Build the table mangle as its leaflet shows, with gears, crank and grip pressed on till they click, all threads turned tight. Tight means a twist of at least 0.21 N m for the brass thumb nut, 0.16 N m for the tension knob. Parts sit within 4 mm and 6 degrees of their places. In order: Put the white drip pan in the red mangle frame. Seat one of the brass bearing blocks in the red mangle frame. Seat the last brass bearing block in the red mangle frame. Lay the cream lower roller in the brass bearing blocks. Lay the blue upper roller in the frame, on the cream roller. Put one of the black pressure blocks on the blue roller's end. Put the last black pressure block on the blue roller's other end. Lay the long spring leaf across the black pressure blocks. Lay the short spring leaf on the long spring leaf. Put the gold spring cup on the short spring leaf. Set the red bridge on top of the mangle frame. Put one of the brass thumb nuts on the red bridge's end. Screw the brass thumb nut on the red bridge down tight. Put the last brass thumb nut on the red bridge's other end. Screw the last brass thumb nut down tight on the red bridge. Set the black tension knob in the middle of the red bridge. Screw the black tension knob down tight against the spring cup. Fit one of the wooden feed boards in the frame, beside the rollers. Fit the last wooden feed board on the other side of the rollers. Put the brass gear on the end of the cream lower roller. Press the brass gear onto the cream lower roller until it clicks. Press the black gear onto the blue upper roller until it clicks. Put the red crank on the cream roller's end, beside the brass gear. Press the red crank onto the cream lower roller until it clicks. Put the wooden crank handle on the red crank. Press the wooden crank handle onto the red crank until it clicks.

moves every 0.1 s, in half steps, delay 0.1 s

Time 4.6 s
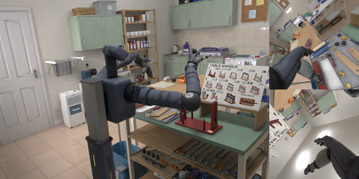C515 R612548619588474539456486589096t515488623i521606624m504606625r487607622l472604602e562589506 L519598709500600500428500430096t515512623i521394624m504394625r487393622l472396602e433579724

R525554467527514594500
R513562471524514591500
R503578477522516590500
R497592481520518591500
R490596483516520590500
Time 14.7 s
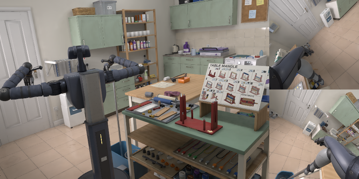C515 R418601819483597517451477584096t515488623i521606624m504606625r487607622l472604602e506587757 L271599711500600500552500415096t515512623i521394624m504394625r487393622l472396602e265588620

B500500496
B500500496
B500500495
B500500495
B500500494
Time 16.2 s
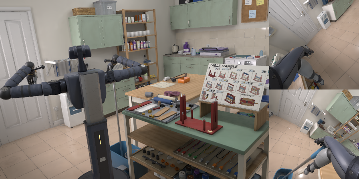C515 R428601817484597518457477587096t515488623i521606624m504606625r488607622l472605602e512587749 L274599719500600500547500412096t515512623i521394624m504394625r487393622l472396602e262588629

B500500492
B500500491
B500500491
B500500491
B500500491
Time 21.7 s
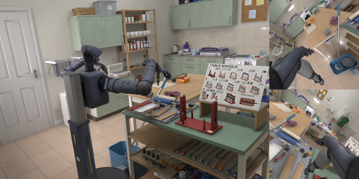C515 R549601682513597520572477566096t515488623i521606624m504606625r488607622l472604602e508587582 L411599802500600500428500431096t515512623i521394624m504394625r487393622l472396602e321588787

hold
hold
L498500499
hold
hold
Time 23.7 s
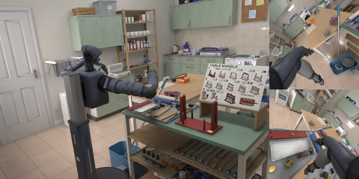C515 R528629701503599513505487599096t515488623i521606624m504606625r488607622l472604602e517597593 L411599802500600500428500430096t515512623i521394624m504394625r487393622l472396602e322588787

R470540529496464498500
R470540529496466500500
R471540527494466499500
R474538526494464499500
R476540527494464498500e517522546
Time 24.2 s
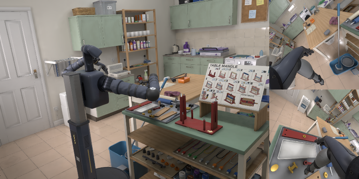C515 R520640708500600508472493596096t515488623i521606624m504606625r488607622l472604602e522605604 L411599802500600500428500430096t515512623i521394624m504394625r487393622l472396602e322588787

R476540527494464498500e515522550
R476542525494464499500
R477546523494466499500
R482550516494470499500
R489550510496476498500
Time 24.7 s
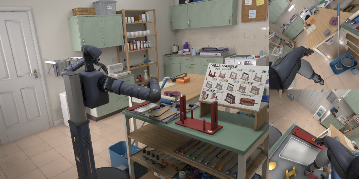C515 R513652715500600502441498581096t515488623i521606624m504606625r488607622l472604602e526613618 L411599802500600500428500430096t515512623i521394624m504394625r487393622l472396602e322588787

R493532506498486499500
hold
hold
hold
hold
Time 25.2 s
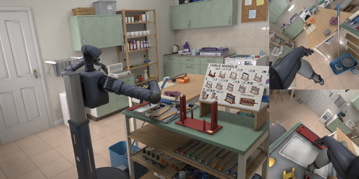C515 R511659716500600500432500573096t515488623i521606624m504606625r488607622l472604602e526616622 L411599802500600500428500430096t515512623i521394624m504394625r487393622l472396602e322588787

R500516500
R499534502
R497540501
R500534500
R500528500
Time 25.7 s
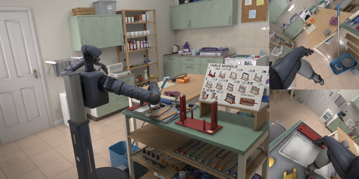C515 R511664716500600500432500574096t515488623i521606624m504606625r488607622l472604602e525618622 L411599802500600500428500430096t515512623i521394624m504394625r487393622l472396602e322588787

R500520500
hold
hold
R498500499t500504501i500496501m500496500r500496500l500497502
Rm500495500r500495500
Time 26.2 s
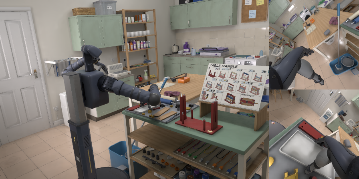C515 R511669716500600500432500574096t515488623i521606624m504606625r488607622l472604602e525620622 L411599802500600500428500430096t515512623i521394624m504394625r487393622l472396602e322588787

Ri500494501m500495500r500495500l500497502
Ri500498501m500495500r500495500l500496502
Rm500495500r500495500
Rt500509502i500495501m500499500r500499500l500496502
Rt500522504i500488502m500497501r500498500
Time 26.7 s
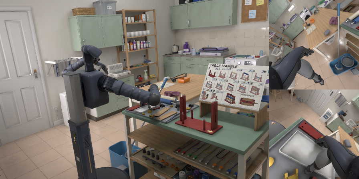C515 R511669716500600500432500574096t515489623i521603625m504600625r488600621l472599605e525620622 L411599802500600500428500430096t515512623i521394624m504394625r487393622l472396602e322588787

Rt500533504i500484503m500494501r500497501
Rt500536503i499483503m500492501r500495501
R500500500t500534502m500491500
Ri499481502
Rt500532502
hold
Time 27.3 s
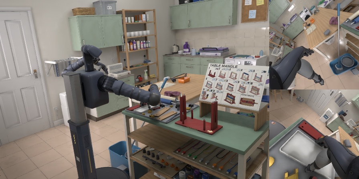C515 R511669716500600500432500574094t515492624i521601625m504601625r487601621l472596606e525620622 L411599802500600500428500430096t515512623i521394624m504394625r487393622l472396602e322588787

R500498500
R500486500
R500470500
R500450500
R503432497500504500500
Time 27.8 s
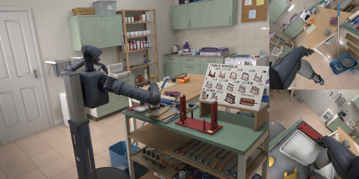C515 R511665716500600500432500574094t516492624i520601625m504601625r487601621l472596606e525619622 L411599802500600500428500430096t515512623i521394624m504394625r487393622l472396602e322588787

R517422486500514500500
R534420471500524500500e503454462
R550424454498528499500t498532502i500482503
R559430445497528497500
R562438442497528497500
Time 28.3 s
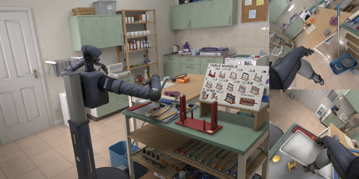C515 R520644709501600499446501584094t515492624i521601625m504601625r487601621l472596606e526609615 L411599802500600500428500430096t515512623i521394624m504394625r487393622l472396602e322588787

R563442440496528498500
R564446436496528498500
R566448433494530498500
R566450433494530498500
R564452432496530498500
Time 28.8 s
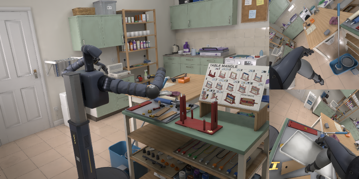C515 R537629692502600495471505596094t515492624i521601625m504601625r487601621l472596606e522600601 L411599802500600500428500430096t515512623i521394624m504394625r487393622l472396602e322588787

R565456430497532497500
R566458428497532497500
R564458427497532497500
R563460425497534497500
R564462423499534497500
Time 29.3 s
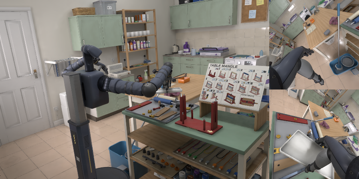C515 R555618673503600492501508600094t515492624i521601625m504601625r487601621l472596606e516593591 L411599802500600500428500430096t515512623i521394624m504394625r487393622l472396602e322588787

R564466423499534497500
R564468423499534497500
R563470420499534497500
R563474418501534498500
R562476418501534498500
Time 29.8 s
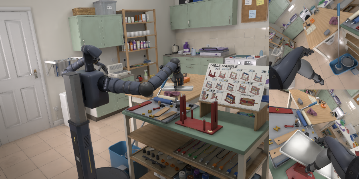C515 R573609651502600492533507594094t515492624i521601625m504601625r487601621l472596606e512590586 L411599802500600500428500430096t515512623i521394624m504394625r487393622l472396602e322588787

R562480416503532497500
R562484416503532497500
R560492415505532498500
R557498418506532501500
R550506428506528501500
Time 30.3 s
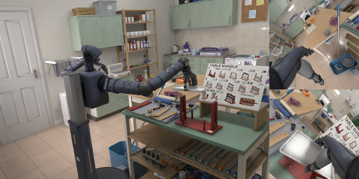C515 R590605628500600496560503580094t515492624i521601625m504601625r487601621l472596606e511589585 L411599802500600500428500430096t515512623i521394624m504394625r487393622l472396602e322588787

R540516441504522500500
R530528456503518499500
R522534470503514499500
R511522485503508499500
R502506494
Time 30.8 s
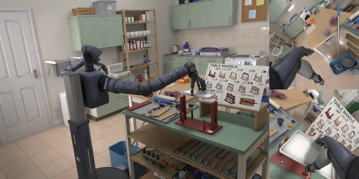C515 R599612616499600500573500568094t515492624i521601625m504601625r487601621l472596606e511589585 L411599802500600500428500430096t515512623i521394624m504394625r487393622l472396602e322588787

hold
hold
hold
R498514506494500498500
R497530507492500494500
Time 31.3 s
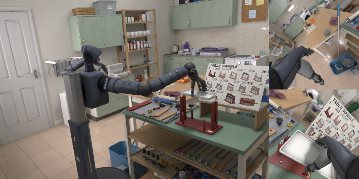C515 R599612616500600500574500568094t515492624i521601625m504601625r487601621l472596606e510589584 L411599802500600500428500430096t515512623i521394624m504394625r487393622l472396602e322588787

R497542507492500494500
R498550504
R499566502498500499500
R500580500
R498584499e495502491
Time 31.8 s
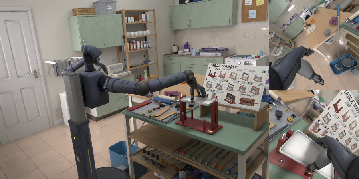C515 R599627617503600495574501568094t515492624i521601625m504601625r487601621l472596606e506587580 L411599802500600500428500430096t515512623i521394624m504394625r487393622l472396602e322588787

R498578499t499531503r501494501e497506497
R500568500
R500564500
R499562502
R500562500
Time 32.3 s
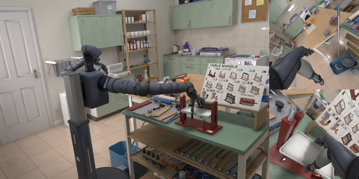C515 R599647617503600495574501567094t514492624i521601625m504601625r488601622l472596606e506588580 L411599802500600500428500430096t515512623i521394624m504394625r487393622l472396602e322588787

R500560500
R498558499
R498550499
R500542500
R500530500
